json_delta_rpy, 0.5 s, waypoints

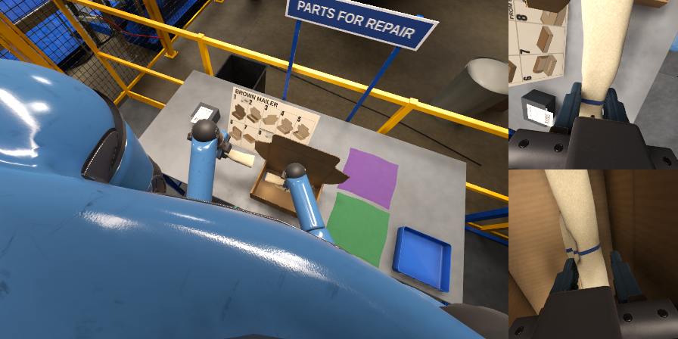R 448 4 70, 22 0 -98, 98 1 22, 45. L 386 293 256, 26 0 -96, -96 -1 -26, 32. Base. Camera 84 25 961, 36 17 -92, 42 -91 0

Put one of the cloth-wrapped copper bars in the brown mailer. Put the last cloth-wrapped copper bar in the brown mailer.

{"right": {"position": {"x": -5.7, "y": -2.7, "z": 12.2}}, "left": {"position": {"x": -1.8, "y": -1.4, "z": 0.3}, "rotation": {"roll": 0.0, "pitch": 0.3, "yaw": 0.0}, "grip": 0.24}, "base": {"forward": -0.1, "left": -0.4, "turn_left": 0.0}}
